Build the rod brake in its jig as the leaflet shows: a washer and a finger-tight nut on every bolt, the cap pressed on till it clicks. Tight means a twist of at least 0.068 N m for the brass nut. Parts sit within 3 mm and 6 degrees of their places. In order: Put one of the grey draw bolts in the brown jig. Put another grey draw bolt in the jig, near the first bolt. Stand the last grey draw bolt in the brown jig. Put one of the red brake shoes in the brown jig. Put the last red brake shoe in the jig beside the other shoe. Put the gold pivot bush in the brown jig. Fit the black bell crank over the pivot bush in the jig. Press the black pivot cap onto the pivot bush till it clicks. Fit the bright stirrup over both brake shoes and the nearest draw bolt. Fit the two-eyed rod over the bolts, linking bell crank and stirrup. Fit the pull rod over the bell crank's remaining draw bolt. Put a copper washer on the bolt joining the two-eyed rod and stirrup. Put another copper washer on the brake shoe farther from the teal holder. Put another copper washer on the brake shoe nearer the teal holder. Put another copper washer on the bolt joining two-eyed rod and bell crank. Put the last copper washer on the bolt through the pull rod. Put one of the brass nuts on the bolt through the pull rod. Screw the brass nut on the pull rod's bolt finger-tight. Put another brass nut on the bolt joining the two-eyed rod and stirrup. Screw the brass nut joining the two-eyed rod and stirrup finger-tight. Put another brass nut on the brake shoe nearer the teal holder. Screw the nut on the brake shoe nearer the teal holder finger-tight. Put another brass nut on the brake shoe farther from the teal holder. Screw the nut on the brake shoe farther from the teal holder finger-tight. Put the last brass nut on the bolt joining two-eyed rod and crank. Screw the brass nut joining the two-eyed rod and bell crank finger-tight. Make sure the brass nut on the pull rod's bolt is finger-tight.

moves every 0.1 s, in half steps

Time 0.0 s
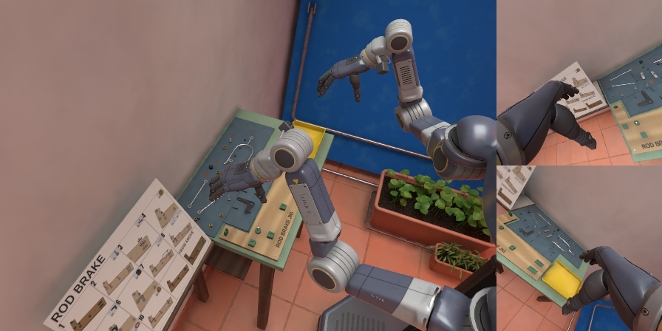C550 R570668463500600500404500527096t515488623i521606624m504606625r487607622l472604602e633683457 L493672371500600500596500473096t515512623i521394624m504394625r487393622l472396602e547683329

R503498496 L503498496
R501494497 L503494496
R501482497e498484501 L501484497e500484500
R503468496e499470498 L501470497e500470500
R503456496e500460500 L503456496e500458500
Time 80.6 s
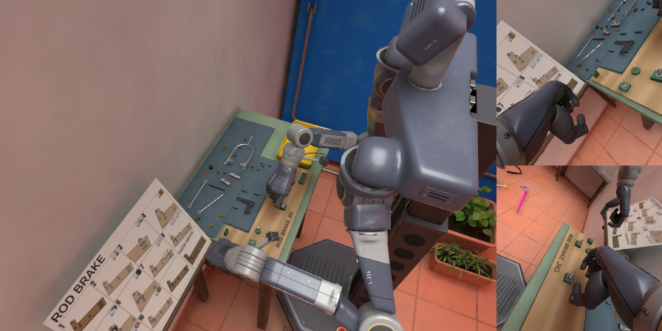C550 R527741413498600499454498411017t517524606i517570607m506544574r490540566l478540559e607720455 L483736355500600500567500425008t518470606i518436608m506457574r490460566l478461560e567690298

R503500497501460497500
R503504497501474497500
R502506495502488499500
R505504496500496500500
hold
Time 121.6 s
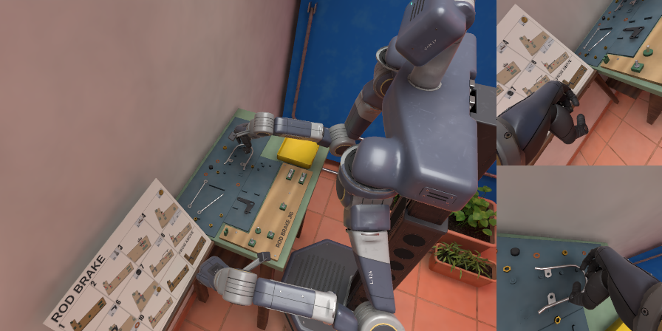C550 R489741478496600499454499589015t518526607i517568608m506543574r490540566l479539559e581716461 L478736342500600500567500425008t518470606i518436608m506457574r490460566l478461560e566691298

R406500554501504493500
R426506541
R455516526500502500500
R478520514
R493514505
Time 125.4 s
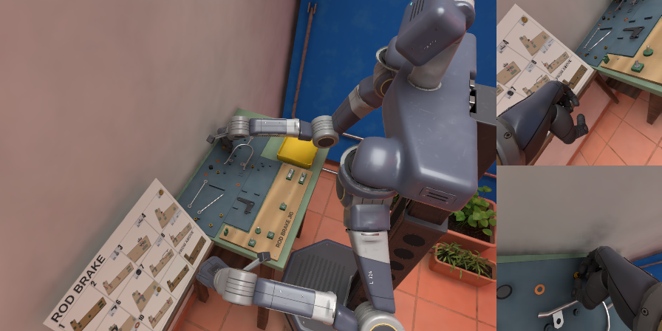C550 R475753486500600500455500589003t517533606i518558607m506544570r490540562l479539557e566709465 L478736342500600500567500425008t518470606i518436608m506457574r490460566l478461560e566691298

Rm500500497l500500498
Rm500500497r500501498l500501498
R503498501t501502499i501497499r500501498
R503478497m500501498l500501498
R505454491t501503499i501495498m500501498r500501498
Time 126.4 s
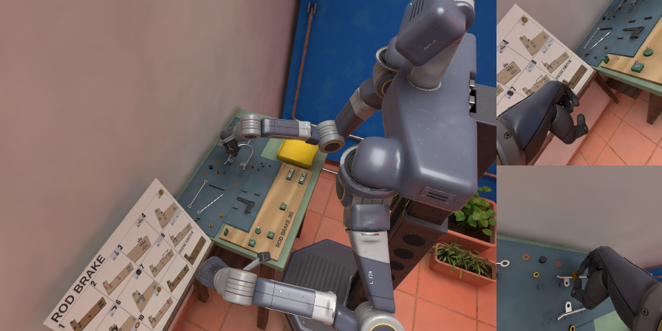C550 R481739466500600500437500578003t518533607i519557608m506545565r490542558l478542552e570712462 L478736342500600500567500425008t518470606i518436608m506457574r490460566l478461560e566691298

R541500382500460500500
R541500382500460500500
R542500384500460500500
R540500385497462499500
R539500383497462499500
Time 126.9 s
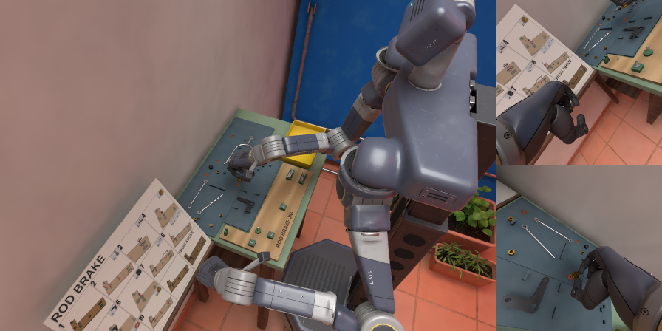C550 R491739436500600500415500552003t518533607i519557608m506545565r490542558l478542552e579716457 L478736342500600500567500425008t518470606i518436608m506457574r490460566l478461560e566691298

R541498382500460500500
R542498384500460500500
R541500387497462499500
R538500390497464499500
R533502405500468500500
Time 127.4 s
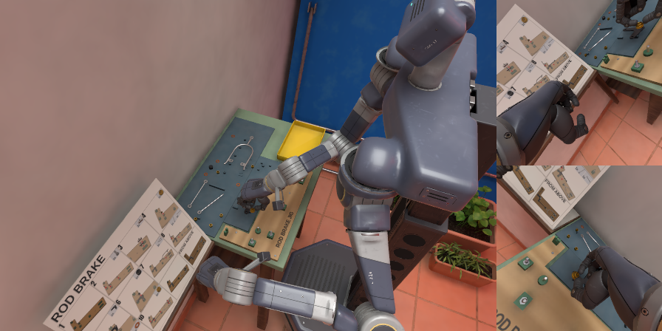C550 R502739401500600501401500515003t518533607i519557608m506545565r490542558l478542552e578716453 L478736342500600500567500425008t518470606i518436608m506457574r490460566l478461560e566691298

R525506426500476500500e483492492
R517512453498486501500e489494496
R511514476
R507510491
R504502498
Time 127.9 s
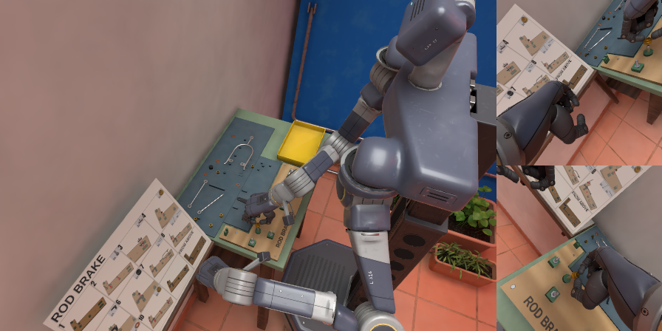C550 R505742392500600500400500506003t518533606i519557608m506545565r490542558l478542552e576715451 L477736342500600500567500425008t518470606i518436608m506457574r490460566l478461560e566691298

hold
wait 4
R504502498502500499500
R504504498506500499500
R503504497508500499500
R505502496508500499500
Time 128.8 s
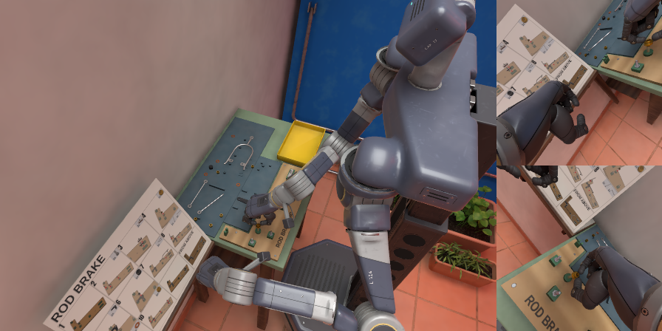C550 R506743391501600504400501506003t518533606i519557608m506545565r490542558l478542552e575714450 L478736342500600500567500425008t518470606i518436608m506457574r490460566l478461560e566691298

R504504498
R503506501
R503506501
R503506501
R504508500
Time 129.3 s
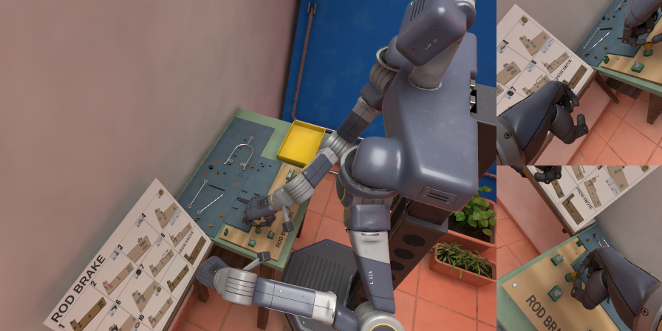C550 R506744391501600506400501506003t518533606i519557608m506545565r490542558l478542552e574714450 L478736342500600500567500425008t518470606i518436608m506457574r490460566l478461560e566691298

R504510500
R504512500
R504512500
R503512501
R503512501
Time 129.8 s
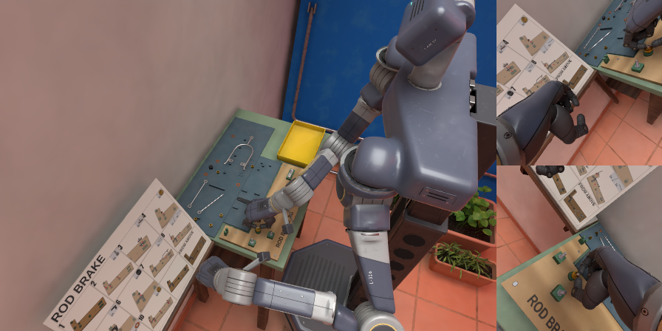C550 R506748391501600506400501507002t518534606i519557608m506545565r490542558l478542552e576715450 L477736342500600500567500425008t518470606i518436608m506457574r490460566l478461560e566691298

Rt500502499
Rt500501499
R504500498t500502499m500500501r500500501l501499501
hold
Rm500499500r501500500
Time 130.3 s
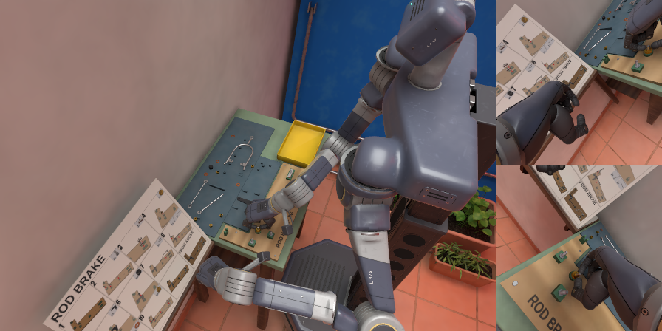C550 R506749391501600506400501507002t518534606i519557608m506545566r490542558l479541553e576715450 L477736342500600500567500425008t518470606i518436608m506457574r490460566l478461560e566691298

Rt500501500i500499500m500500499r500500499l500501499
Rt500499500i500501500
Rt500497500i500502500
Rt500496500i499504499
Rt500495501i499504500
Rt500494501i499509500m500499504r500500503l500498503
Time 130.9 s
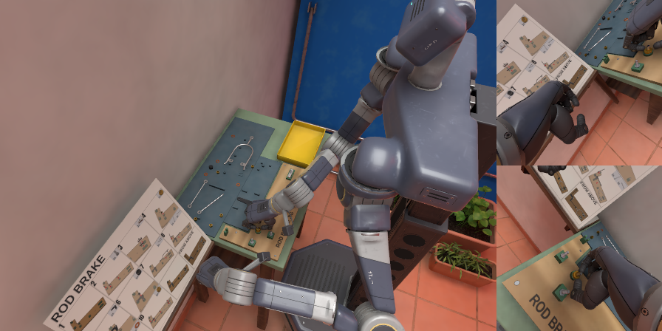C550 R506749391501600506400501506007t518530606i518561607m506545565r490542558l478542552e576715450 L478736342500600500567500425008t518470606i518436608m506457574r490460566l478461560e566691298

Rt500495500m500499507r500500504l500499503
Rm500499507r500499503l501497504
Ri500501500m500500505r500500502l501498503
Rm500500503r500500502l501499503
Rr500500502
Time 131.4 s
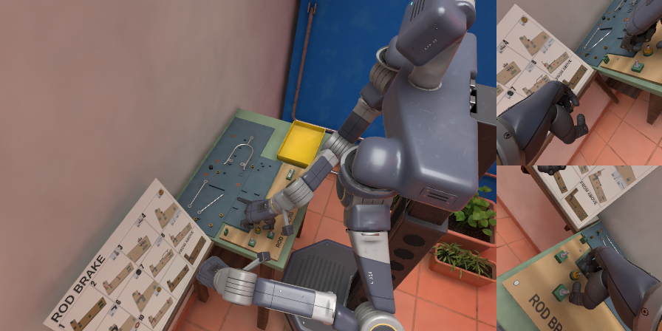C550 R506749391501600506400501506015t518526606i517568608m506543573r490541563l479539558e576715450 L477736342500600500567500425008t518470606i518436608m506457574r490460566l478461560e566691298

Rr500500502
Rm500500501r500500502l500500502
R503494501
R503482501
R501470502r500499501
R501464502
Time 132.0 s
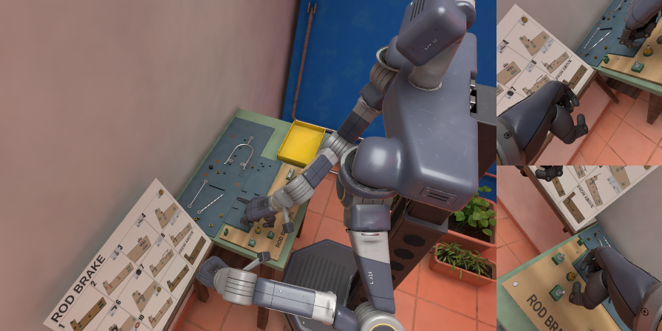C550 R506744391501600506400501506015t518526606i517568608m506543574r490541565l479539560e575714450 L477736342500600500567500425008t518470606i518436608m506457574r490460566l478461560e566691298

R503462501r500499501
R504476500
hold
hold
hold
R496500521498506501500
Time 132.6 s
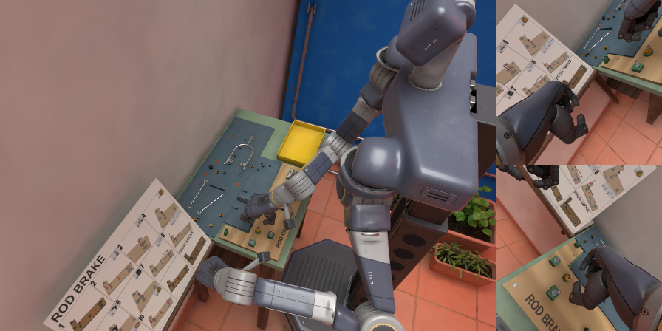C550 R506740392501600506400501507015t518526606i517568608m506543574r490540566l479539560e573714449 L477736342500600500567500425008t518470606i518436608m506457574r490460566l478461560e566691298

R489500544498516501500
R483500573496526502500
R479500592494534502500
R479502592494536502500
R480502580497530503500
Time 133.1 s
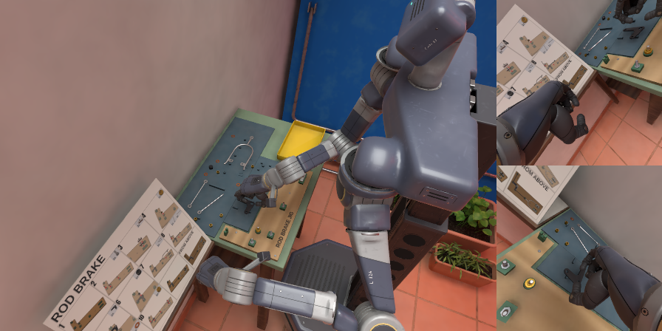C550 R500741413501600501406500534015t518526606i517568608m506543574r490540566l479539560e579716454 L478736342500600500567500425008t518470606i518436608m506457574r490460566l478461560e566691298

R488500558499522503500
R492498538499514503500
R497500519498506501500
R501500506500502500500
hold
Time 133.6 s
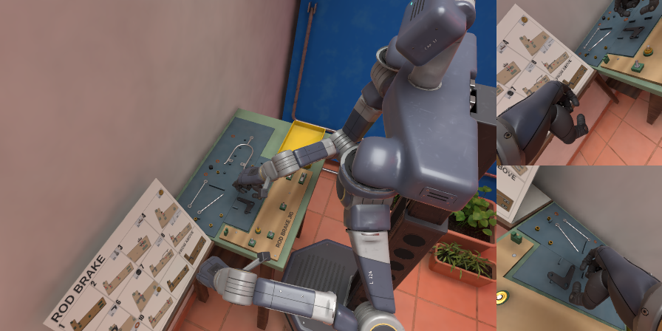C550 R498741420500600500409500542015t518526606i517568608m506543574r490540566l479539560e581716455 L477736342500600500567500425008t518470606i518436608m506457574r490460566l478461560e566691298

hold
hold
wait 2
R504514489491500504500
R507530480482500508500
R508538477478502509500
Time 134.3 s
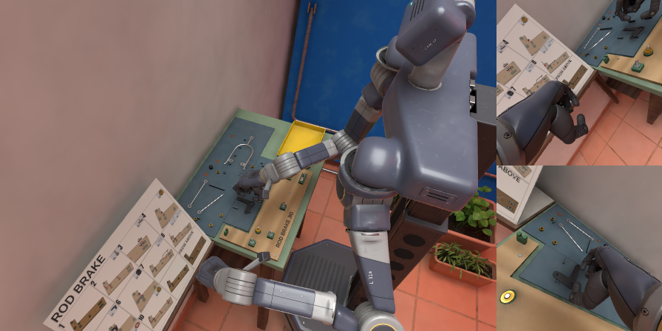C550 R498743417498600496409500542015t518526606i517568608m506543574r490540566l479539560e584717455 L477736342500600500567500425008t518470606i518436608m506457574r490460566l478461560e566691298

R506538478478502509500
R503534488485500506500
R503524497
R503512501
hold
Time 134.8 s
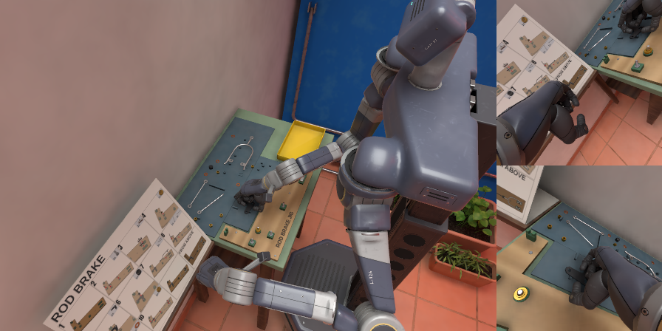C550 R499752413493598483409501542015t518526606i517568608m506543574r490540566l479539560e590719456 L477736342500600500567500425008t518470606i518436608m506457574r490460566l478461560e566691298

hold
Rt500504500i500496500
Rt500505500i500495500
hold
Ri501495500
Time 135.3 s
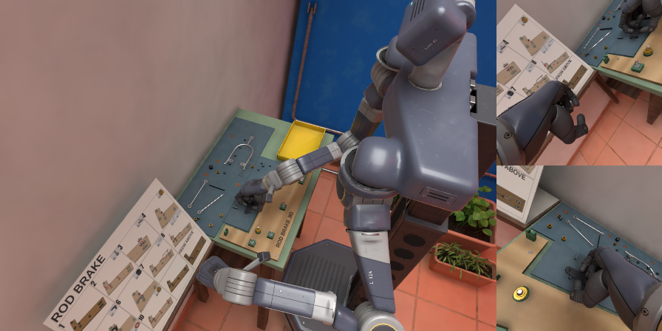C550 R499752413493598483409501542009t518530606i518564608m506543574r490540566l479539560e590719456 L478736342500600500567500425008t518470606i518436608m506457574r490460566l478461560e566691298

Rt500502500i501495500
Ri501495500
Rt500499500i500499500
Rt500502499i500497498m500500498r500500499l500501499
Rt501505497i501495496m500500497r500500497l501500497
Rt501507497i501494496m500500497
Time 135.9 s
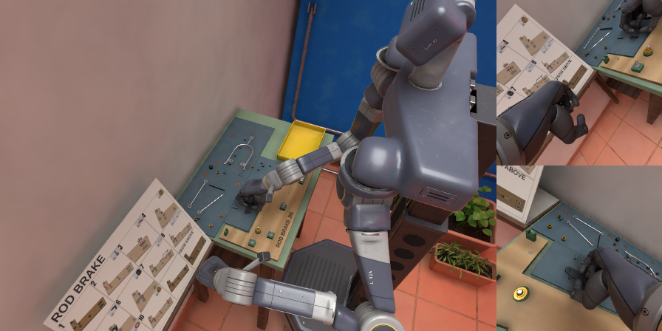C550 R499752413493598483409501542005t518532606i518560607m506543572r490540564l479539558e590719456 L478736342500600500567500425008t518470606i518436608m506457574r490460566l478461560e566691298

Rt500503498i501496498m500500497r500500497l501500497
Rt499501499i500498499m500500497r500500497l500500497
R501490502m500500497
R502480499i500497499r500501498l500501499
R503464497
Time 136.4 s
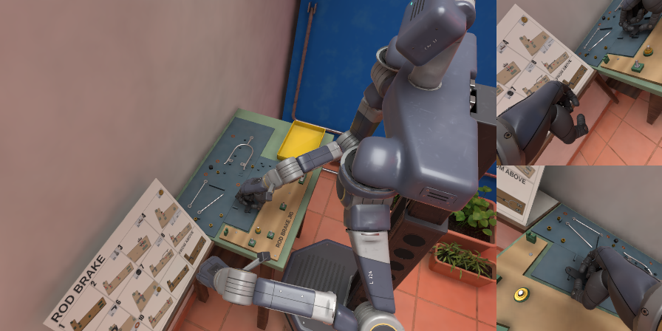C550 R499750413493598483409501542005t517532606i518561608m506543568r490540561l479539555e589718456 L477736342500600500567500425008t518470606i518436608m506457574r490460566l478461560e566691298

R505452491500498500500
R506450484502484499500
R509458476504466498500
R510476472506448498500
R510490467506438499500
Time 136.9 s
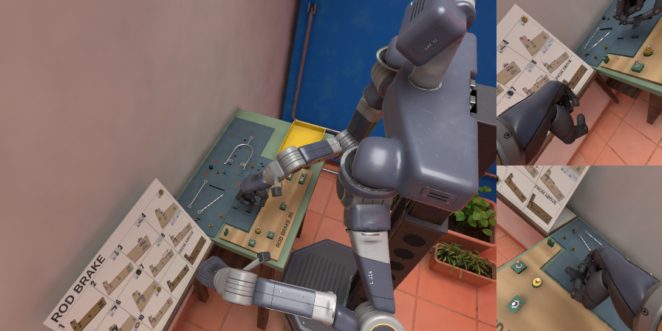C550 R501740407499599486401501514005t517532606i518561608m506543568r490541560l479540555e586718456 L478736342500600500567500425008t518470606i518436608m506457574r490460566l478461560e566691298

R513498468507434501500
R512498467507434501500
R512498467505434502500
R513498468506434504500
R513498468506434504500
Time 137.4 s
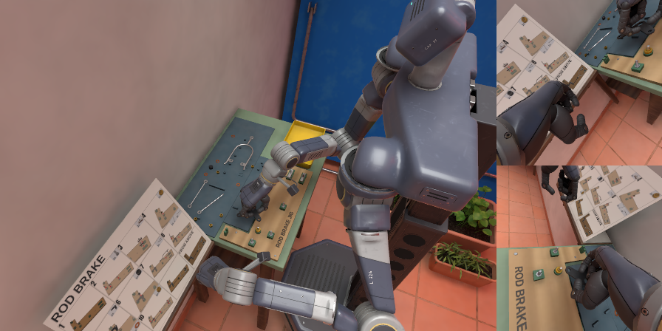C550 R503740399504600493409500458005t517532606i518561608m506543568r490541560l479540555e583717457 L477736342500600500567500425008t518470606i518436608m506457574r490460566l478461560e566691298

R514500468506432504500e464490513
R514500468504434505500
R513498470502438506500
R512498473502446506500
R509500476502458506500
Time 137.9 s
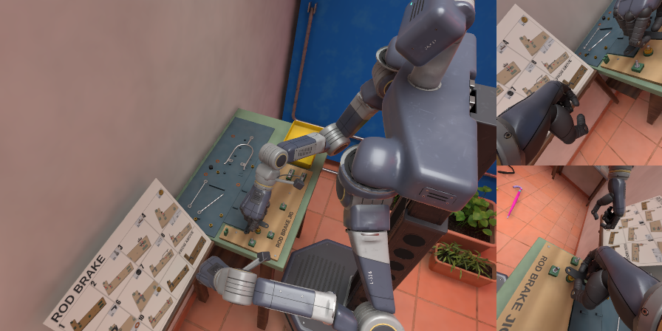C550 R506740390501600500452500413005t517532606i518561608m506543568r490541560l479540555e574714460 L477736342500600500567500425008t518470606i518436608m506457574r490460566l478461560e566691298

R511504480502474504500
R509506485500488500500
R505504491498496501500
hold
hold
R503498503500500500500
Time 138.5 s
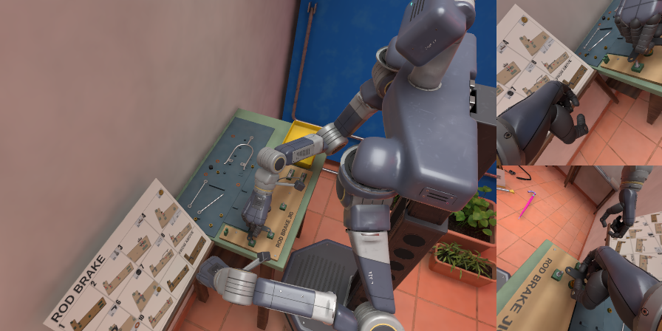C550 R507741387500600500460500408005t517532606i518561608m506543568r490541560l479540555e572713459 L478736342500600500567500425008t518470606i518436608m506457574r490460566l478461560e566691298

hold
hold
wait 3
R505502502495500498500
R510506502491500493500
R512508503488500492500t501500500i501497498
